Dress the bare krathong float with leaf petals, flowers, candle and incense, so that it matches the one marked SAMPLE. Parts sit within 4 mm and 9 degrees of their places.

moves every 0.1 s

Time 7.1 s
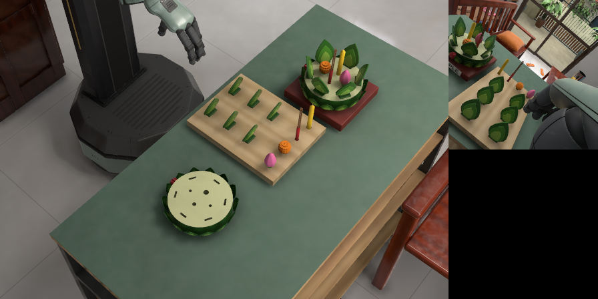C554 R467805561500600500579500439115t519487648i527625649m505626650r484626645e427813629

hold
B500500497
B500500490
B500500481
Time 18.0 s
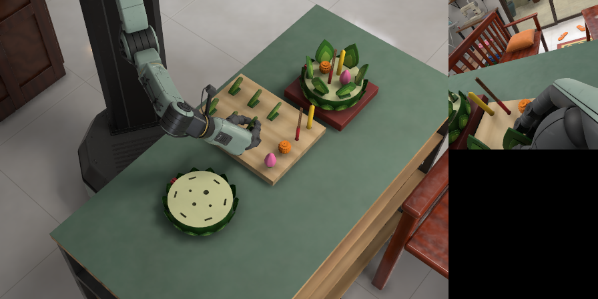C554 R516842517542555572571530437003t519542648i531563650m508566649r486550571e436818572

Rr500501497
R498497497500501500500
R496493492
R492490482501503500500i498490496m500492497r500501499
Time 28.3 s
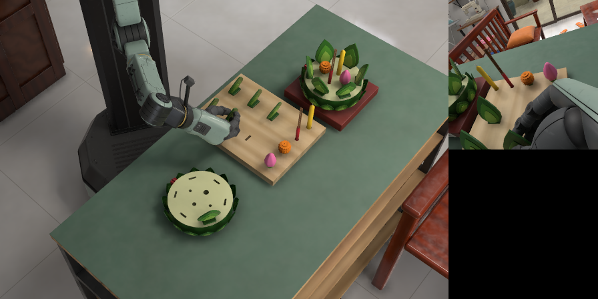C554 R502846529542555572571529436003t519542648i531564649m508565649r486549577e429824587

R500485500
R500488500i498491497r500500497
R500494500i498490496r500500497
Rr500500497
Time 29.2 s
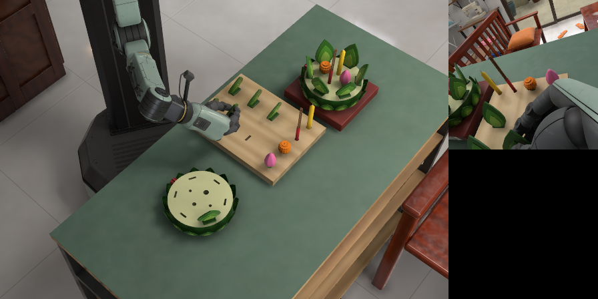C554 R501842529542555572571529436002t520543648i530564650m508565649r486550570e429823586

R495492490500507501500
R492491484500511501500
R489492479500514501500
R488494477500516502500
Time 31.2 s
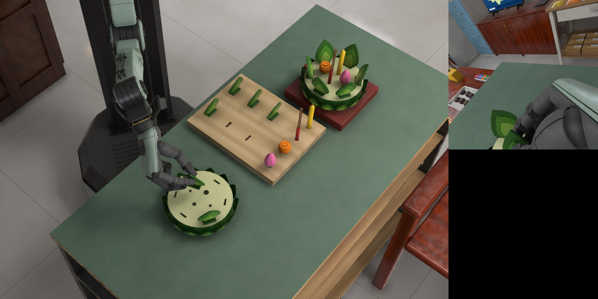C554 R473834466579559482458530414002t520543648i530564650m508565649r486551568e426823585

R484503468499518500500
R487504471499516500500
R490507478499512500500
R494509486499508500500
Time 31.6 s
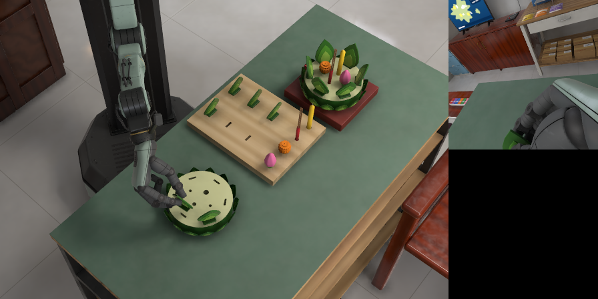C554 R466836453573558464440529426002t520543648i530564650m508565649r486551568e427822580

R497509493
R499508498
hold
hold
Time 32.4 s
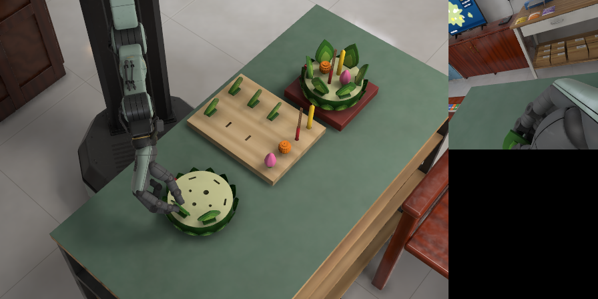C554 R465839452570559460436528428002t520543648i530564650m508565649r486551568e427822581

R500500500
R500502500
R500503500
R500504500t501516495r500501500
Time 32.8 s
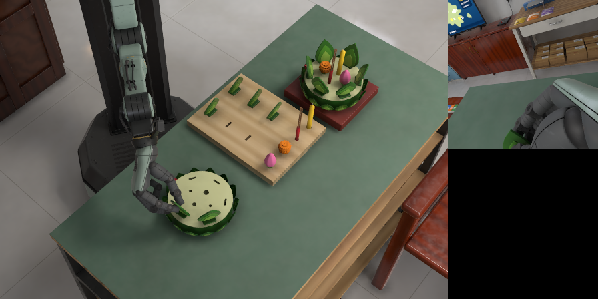C554 R465840452570559460436528428002t520543648i530564650m508565649r486551568e427822581

R500504500
hold
R500501500
hold
hold
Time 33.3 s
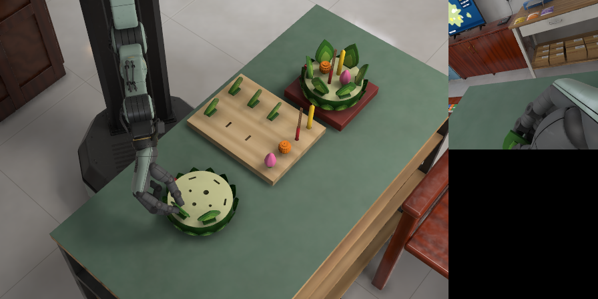C554 R465841452570559460436528428002t520543648i530564650m508565649r486552568e427822581

R500503500
R500506500
R500508500
R500507500
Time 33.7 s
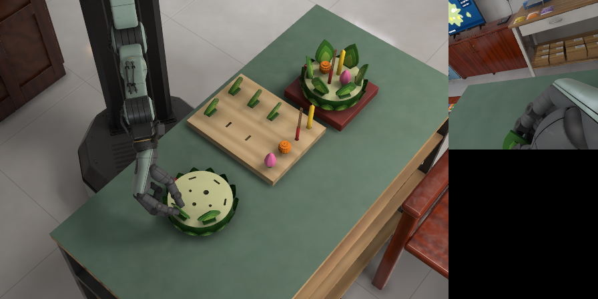C554 R465843452570559460436528428002t520543648i530564650m508565649r486552568e427822581

R500504500
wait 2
Rt501512496i499493497m500494497
Rt500504499i500498499m500498499
Rt500499500i500501500m500501500
hold
Rt500499500i499501500m500501500
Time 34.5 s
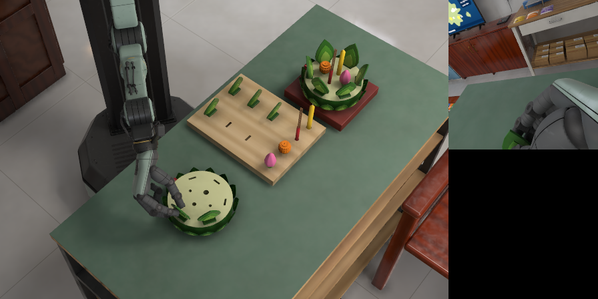C554 R465844452570559460436528428005t520541648i531565650m508566650r486552568e427822582

R500501500m500501500
Rt500498500i500503500m500503500
Rt500493500i500508500m500508500r500499503
Rt499489500i500513500m500511500r500499506
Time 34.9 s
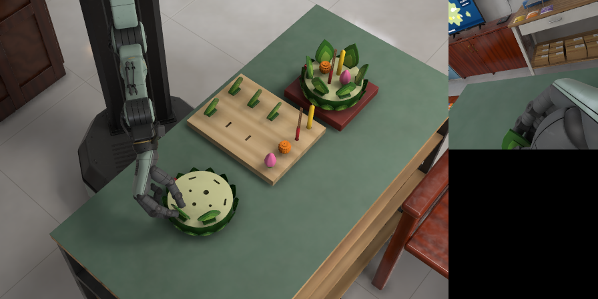C554 R465845452570559460436528428011t520539648i530568650m508570649r486551568e427822582

Rt500488500i500514500m500513500r500499506
Rt500492500i500511500m500510500r500499507
Rt500497500r500499506
Rr500498505
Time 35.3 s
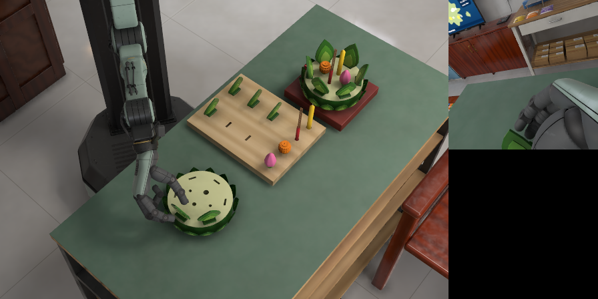C554 R465845452570559460436528428036t520528648i530583650m508583649r486550577e427822582

Rt500501500
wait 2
R499499501
R497497502
R493494504
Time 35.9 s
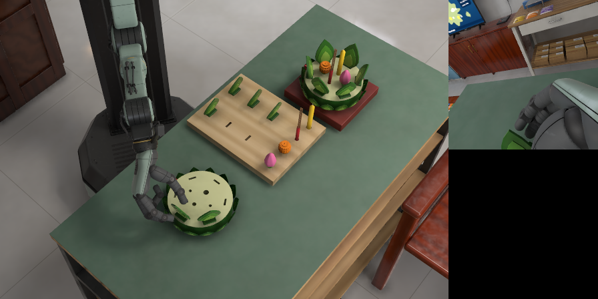C554 R464844452570559460436528428036t520528648i530584650m508584650r486548580e427822582

R489489508
R488486512500499500500
R493485516500496500500
R500486520500493500500
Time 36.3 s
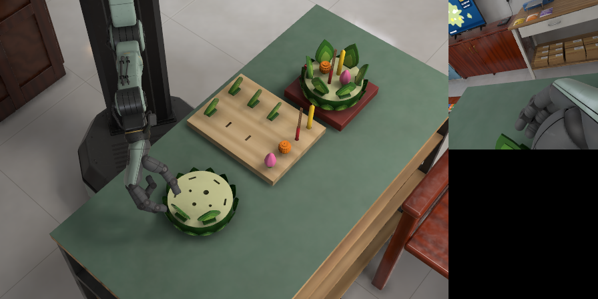C554 R460838457571559462437527427036t520528648i530584650m508584650r486548580e425823586

R510490523500490501500
R518492525500488501500
R524495527500486500500
R527497528501484500500
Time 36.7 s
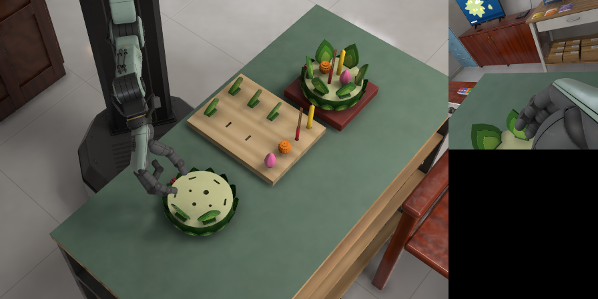C554 R467835469576560474450527417036t520528648i530584650m508584650r486548580e425825591

R530499529501482500500
R532500529501481500500
R532500529501481499500
R532500529501481499500
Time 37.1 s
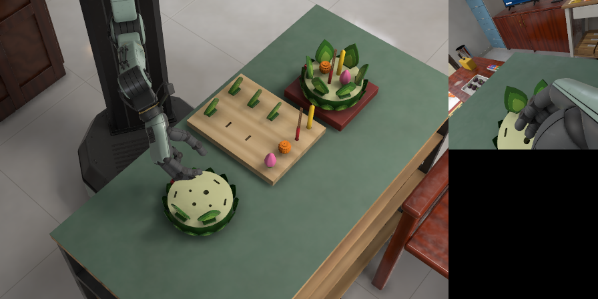C554 R481834483579561496474528407036t520528648i530584650m508584650r486548580e425825594

R531501528501481499500
R531501527501481500500
R530501526501481499500
R530502526501481499500
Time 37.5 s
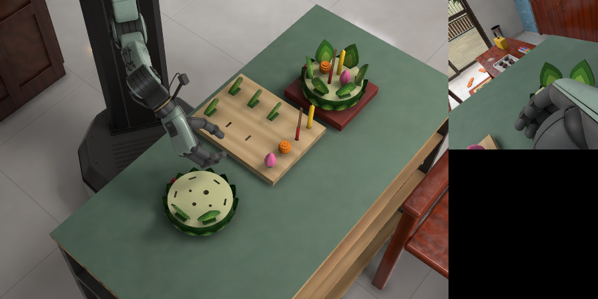C554 R494835496578560519501528404036t520528648i530584650m508584650r486548580e426825593

R529502525501481499500
R529502524501481499500
R528503523501481499500
R527503522501482498500
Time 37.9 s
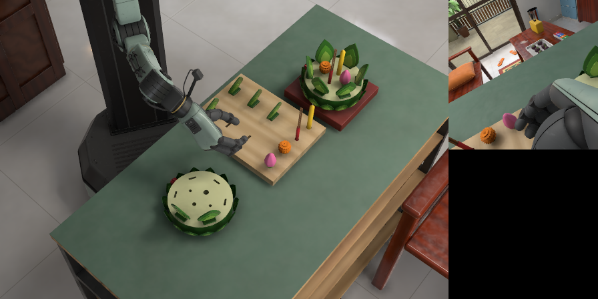C554 R507836508570559541528529409036t520528648i530584650m508584650r486548580e429824589

R527503522501482498500
R527503521501482499500
R526503520501481499500
R526504520501482498500
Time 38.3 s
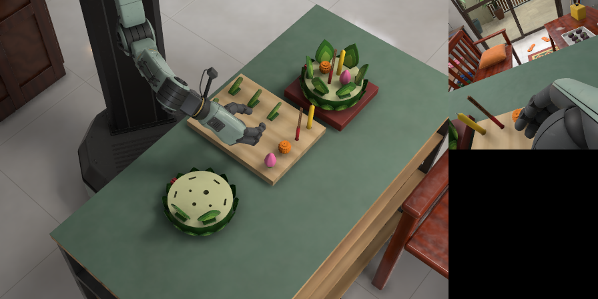C554 R518837518557557559553529421036t520528648i530584650m508584650r486548580e433822583

R524506519501484498500
R523508518501486499500
R519511516501490500500
R514513514501493500500
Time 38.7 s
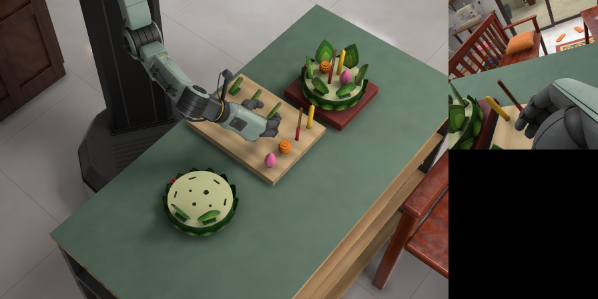C554 R527841527544555571569530434036t520528648i530584650m508584650r486548580e438820579

R508512510
R503508506
R501504503
hold
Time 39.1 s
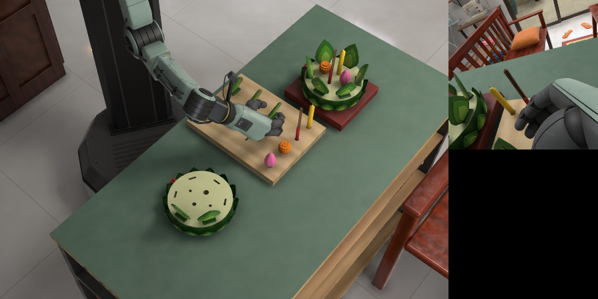C554 R530844530542555572571530436036t520528648i530584650m508584650r486548580e439820580

hold
R502504504500500499500t500501500i501499500m500499500
R505508509t500504500i501495500m500496500
R507511512
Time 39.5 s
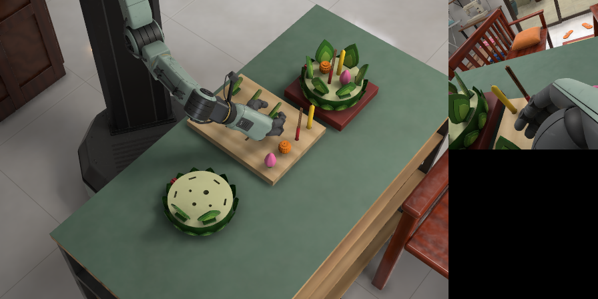C554 R531846532542555573572529437034t520530648i531582650m508582650r486548580e439821582

R508511513t500504500i500495500m500496500
R507510512t500503500i500495500m500496500
R505508508t500503500i500495500m500496500
R502505504t500503500i500495500m500496500
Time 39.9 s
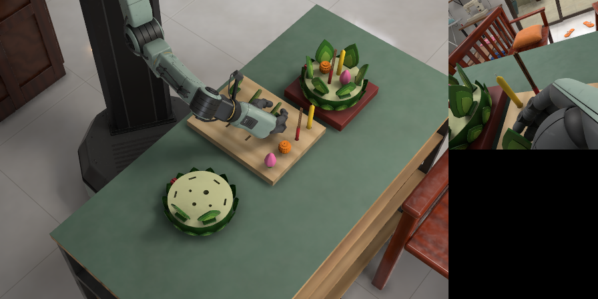C554 R534851537542555572572529437023t520534648i531576650m508577650r486548580e438822585

Rt500504500i500495500m500496500
Ri500495500m500496500
Rt500504500i500495500m500496500
Rt499504500i500495500m500495500
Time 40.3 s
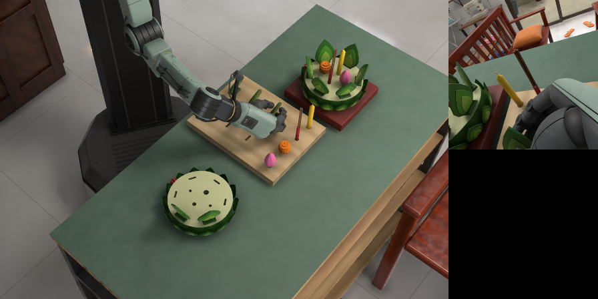C554 R534851537542555572571529436014t520538648i531570650m508572650r486548580e438822585

Ri500495500m500495500
Rt500504500i499494500m500495500
R500499500t500504500i499495500m500495500
R500495500t500499500i499499499m500495500
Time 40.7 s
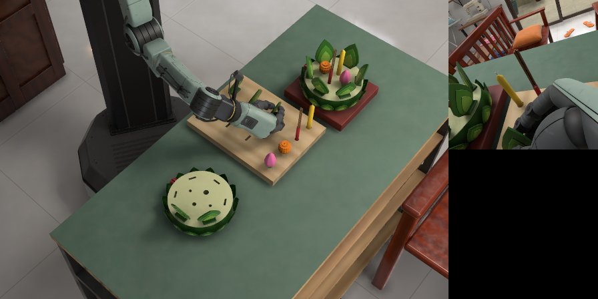C554 R534851537542555572571529436006t519541649i531565651m508567650r486548580e438822585

R500490500t501504499i499497499m500499499
R500486500t502513496i499494497m500497497r500501497
R500484500t502520493i498491497m499495496r500500496
R500484500t502520493i498490496m499493496
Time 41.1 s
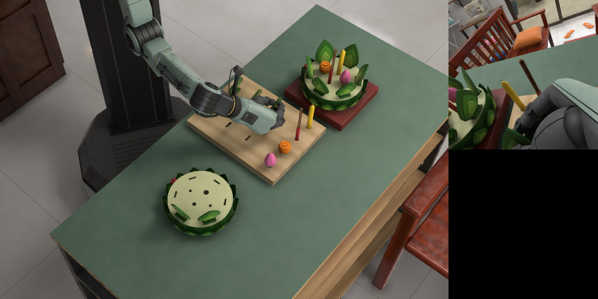C554 R534845537542555572571529436004t519542648i531564650m508566649r486549577e438822585

R500488500m499492497r500500497
R500493501t502518494r500500497
Rr500500497
R500500500r500501497
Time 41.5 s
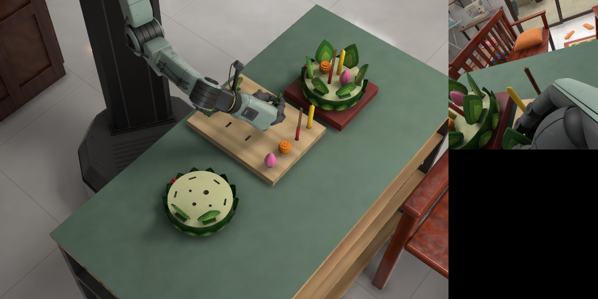C554 R534842537542555572571529436003t519543648i531564650m508566650r486548573e439822584

Rr500501497
hold
R499497499500501500500r500501497
R497494497500503500500
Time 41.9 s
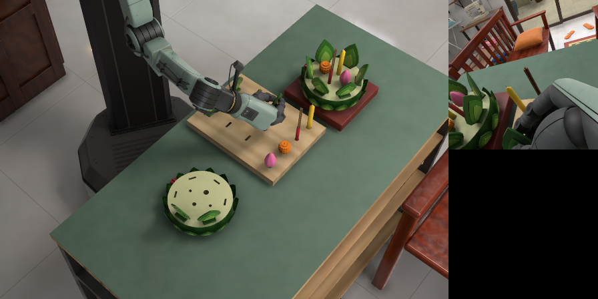C554 R534842537543555572571529436003t519543648i531564650m508566650r486550570e439822584

R492492493500507501500
R488492490500512501500r500502498
R484494487500515501500
R482497486501517501500
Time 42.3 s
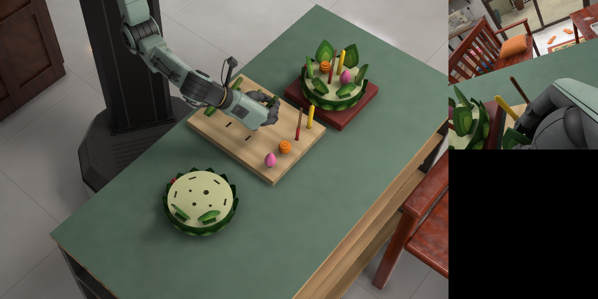C554 R529839532553555564559530425003t519543648i531564650m508566650r486552567e435823588

R482498485501519501500
R482498485500519501500
R482498485500519501500
R482498486501519501500
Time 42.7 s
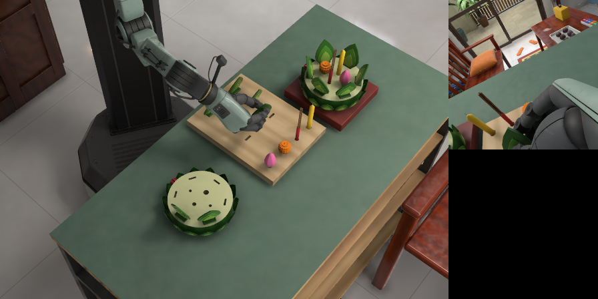C554 R522837525568556547535531412003t519543648i531564650m508566650r486552567e429825597

R482498486501519501500
R482498485500519501500
R482499485500519501500
R481499485500519501500
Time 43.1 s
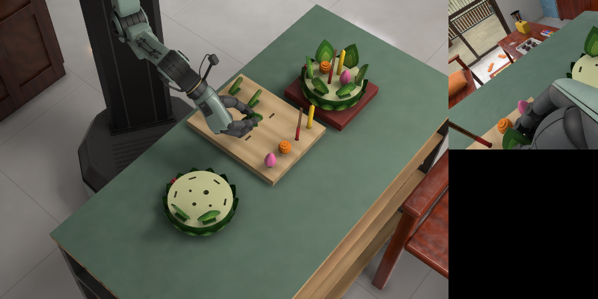C554 R514837517578556526508533406003t519543648i531564650m508566650r486552567e425826604

R481499485500519501500
R482499485500519501500
R482498485500519501500
R481499485500519501500
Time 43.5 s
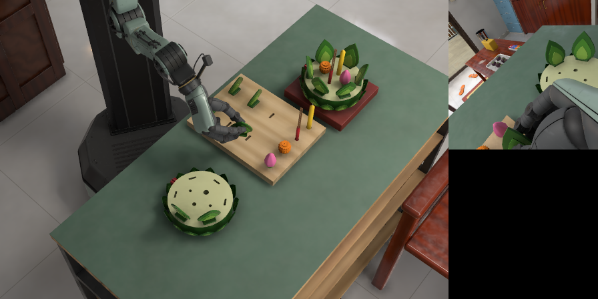C554 R506836509582557503480533408003t519543648i531564650m508566650r486552567e423827608

R481499485500520501500
R482499485500520500500
R482499485500519500500
R482500485500519501500
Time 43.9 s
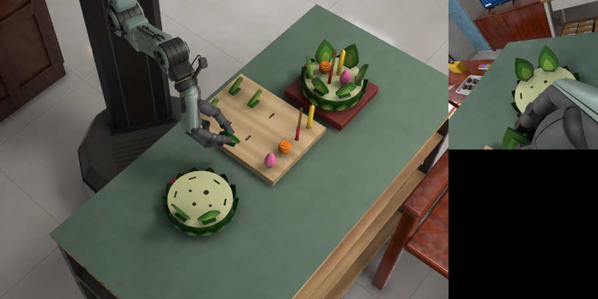C554 R497835502579557479454533418003t519543648i531564650m508566650r486552567e422827610

R482500486500519501500
R482500486500519500500
R483500485499519500500
R483500485499519500500
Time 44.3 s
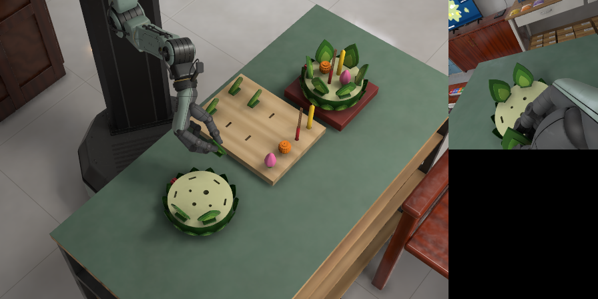C554 R488835494570557457432533434003t519543648i531564650m508566650r486552567e423827608

R483500486500520501500
R483500486500520501500
R484500485499519500500
R484500486499519500500
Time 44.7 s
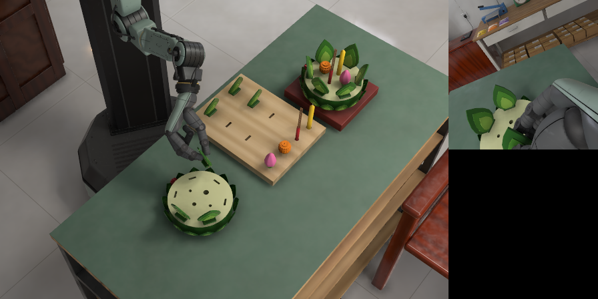C554 R480835487554557438416532456003t519543648i531564650m508566650r486552567e427826604

R484500487500519500500
R484500487500519500500
R485500486499519501500
R485501487499520501500
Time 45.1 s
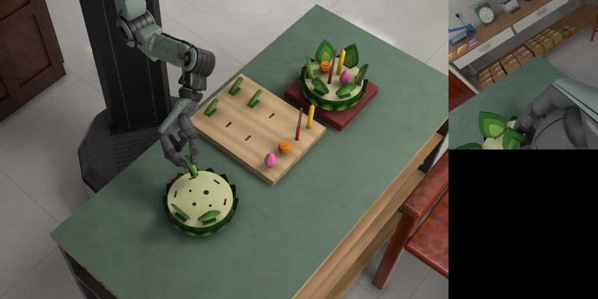C554 R472835481534556424407532482003t519543648i531564650m508566650r486552567e432825597

R485501487499520500500
R486501487499519500500
R486501487499518500500
R487503488499516500500m499491495
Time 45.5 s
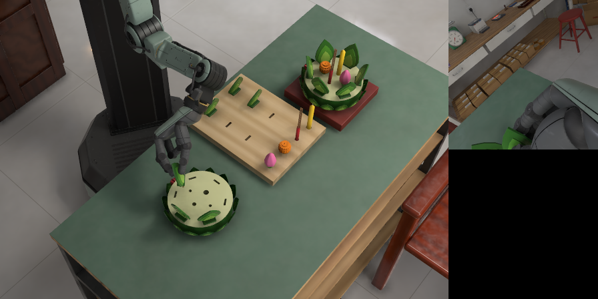C554 R464835475511554417406532509003t519543648i531564650m508566650r486552567e439823588

R489506491500512501500
R493509494500508501500
R497509497500504500500
R499507499
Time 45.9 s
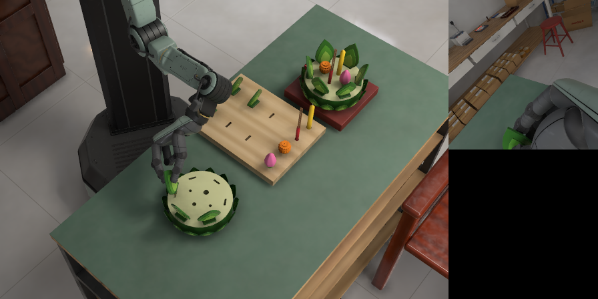C554 R460839472499554416407531521003t519542648i531564650m507565649r486552567e442821583

hold
R500501500
hold
hold
R500502500499500501500
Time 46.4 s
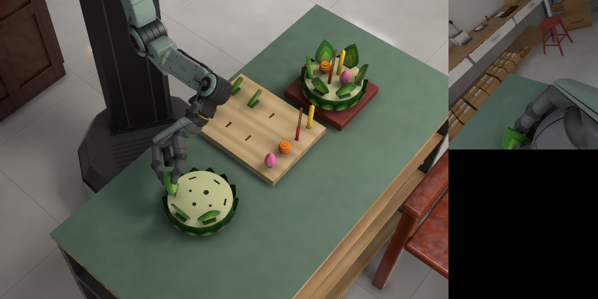C554 R460840472499554416407532521003t519542648i531564650m507565649r486552567e442821583

R500504501498500501500t501518494m500492496
R500504501
R500504501
R500505500
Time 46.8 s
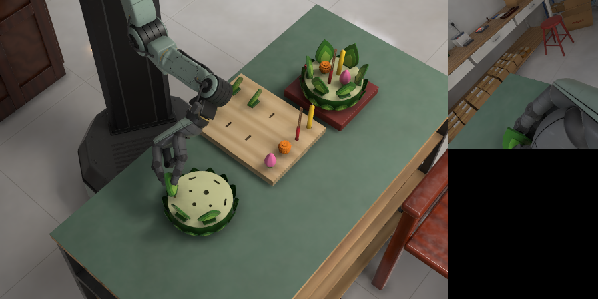C554 R460841472499552415407531520003t519542648i531564650m508566649r486552567e441821584

R500507500
R500510500
R500512500
R500508500
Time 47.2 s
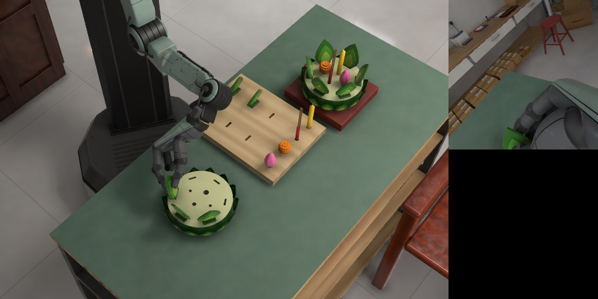C554 R460846472499552415407531520003t519542648i531564650m508566649r486552567e441821585

hold
hold
Rt500509497i499495498m500496498
Rt499500500i500499500m500499500
Rt500499500i500501500m500501500
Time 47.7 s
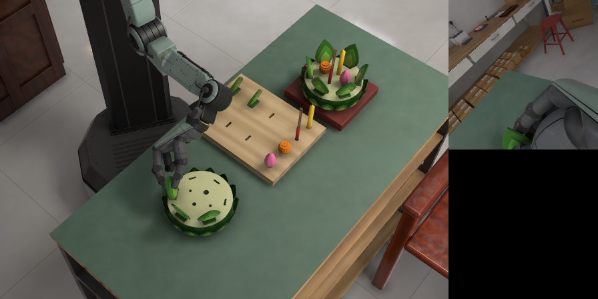C554 R460846472499552415407531520004t519542648i531564650m508566649r486552567e441821585

R500500500
Rt500500499i500501500m500501500
Rt500499500i500501500m500501500
Rt500495500i500506500m500506500r500500501
Rt500491500i500514500m500510500r500498505
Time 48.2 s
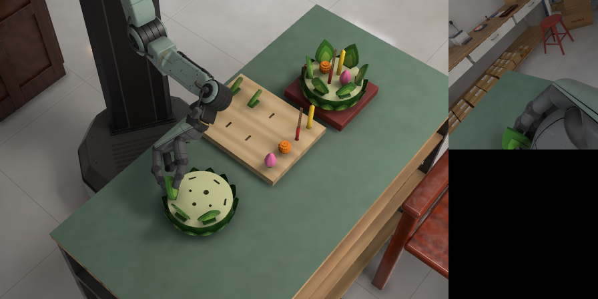C554 R460846472499552415407531520013t519538648i531568650m508570649r486552567e441821585

R500500500t500489500i500515500m500512500r500498506
Rt500490500i500513499m500511500r500499506
Rt500495500r500499507
Rt501499500i500503500r500499506
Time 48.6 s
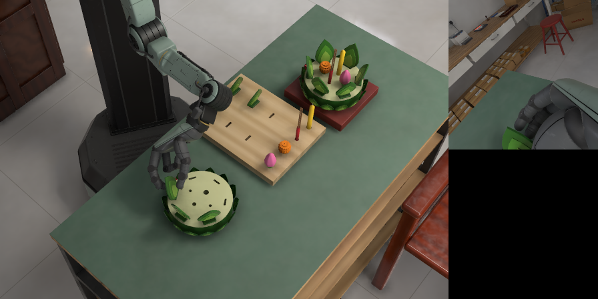C554 R460846472499552415407531520037t519527648i531583649m508583649r486550576e441821585

Rr500498505
hold
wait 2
R500498503
R500495506
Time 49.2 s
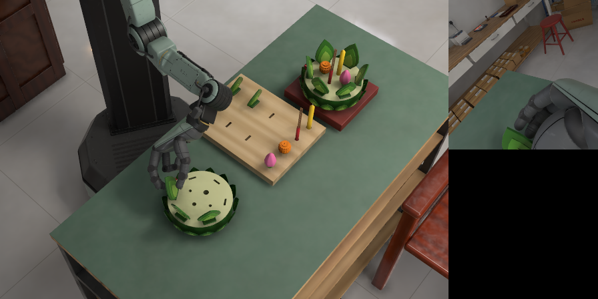C554 R460846472499552415407531520036t520528648i531584650m508583649r486548580e441822585

R500492511500500501500
R501488517500499502500
R503487520501497504500
R506489521502495507500
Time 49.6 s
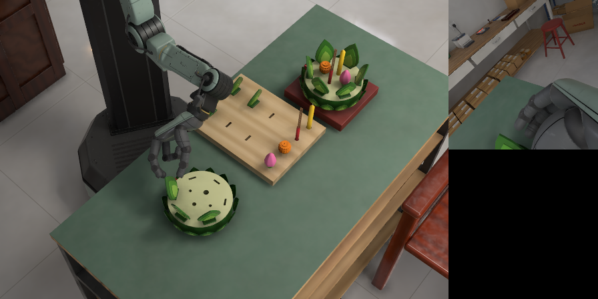C554 R461841479499553415406528518036t520528648i531584650m508583649r486548580e439823589

R510493519503493510500
R513496516504490513500
R513499515504489515500
R513499514504489515500
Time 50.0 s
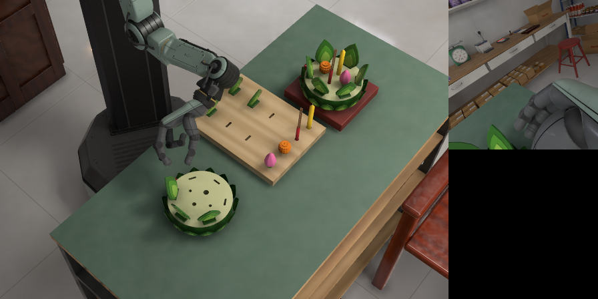C554 R466839487500558418401509506036t520528648i531584650m508583649r486548580e438824594

R514499514504489515500
R514499514504489514500
R514499514504489514500
R514499514504489515500
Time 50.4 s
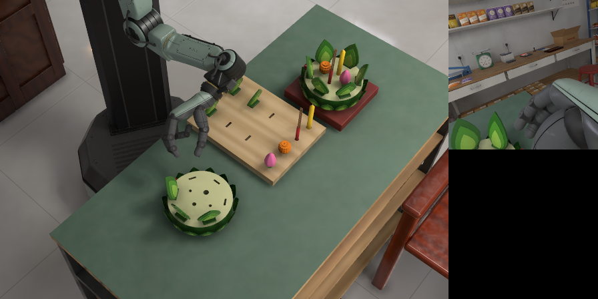C554 R472839494500563422402486489036t520528648i531584650m508583649r486548580e437825598

R513499515504489515500
R514499515504489515500
R514499515504489514500
R514500515504489514500
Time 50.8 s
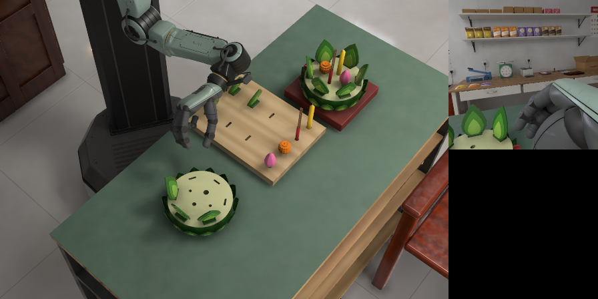C554 R478839501497568427410466472036t520528648i531584650m508583649r486548580e435825601

R514500514504489515500
R515500514505489515500
R515500515505489515500
R514499515505489515500
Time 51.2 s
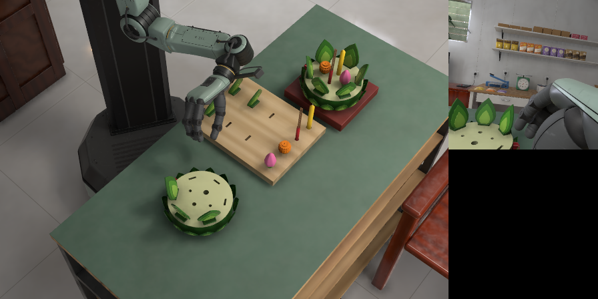C554 R485839507493572431427449455036t520528648i531584650m508583649r486548580e433826604

R514500515505490515500
R514500514505490514500
R515501514505489514500
R515501515506489515500
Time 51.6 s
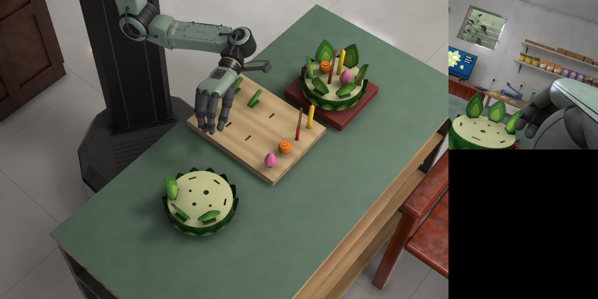C554 R491839514487575435448439440036t520528648i531584650m508583649r486548580e432826606

R514501515506490515500
R514500514506490515500
R515501514506490515500
R515501515507491514500
